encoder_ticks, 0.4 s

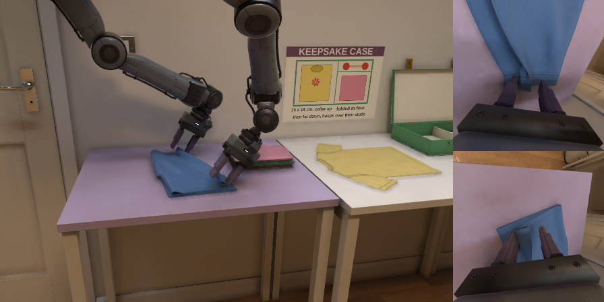R joints 59 8 -124 44 -56 38 69, 357 -113 35, -55 28 -79, -70 36 62, 44. L joints 24 -4 -24 45 22 -100 63, 412 176 34, -47 24 -85, -76 39 52, 44. Torso joints 768. Base. Camera -261 -843 455, 62 71 -33, 76 -66 1
2723,2142,641,2554,1416,2478,2828,44,2315,2005,1772,2555,2296,913,2760,44,768,0,0,2048

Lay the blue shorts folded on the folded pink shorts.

2722,2191,715,2639,1398,2360,2835,44,2281,2021,1774,2623,2306,906,2748,44,768,0,0,2048
